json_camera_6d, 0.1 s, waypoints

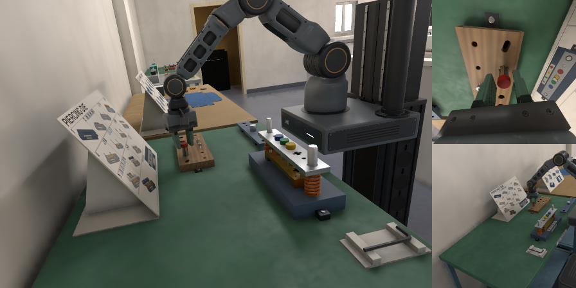R -106 -4 913, 11 93 35, -89 25 -38, 34. Base. Camera 371, -11 -93 -34
{"arm": {"position": [-0.106, -0.004, 0.913], "rotation": [0.442, 0.267, -0.857, -0.891, 0.246, -0.383], "gripper": 0.034}, "base": [0.000, 0.000, 0.000]}

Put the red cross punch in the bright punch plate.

{"arm": {"position": [-0.106, -0.005, 0.914], "rotation": [0.441, 0.267, -0.857, -0.891, 0.246, -0.382], "gripper": 0.000}, "base": [0.000, 0.000, 0.000]}
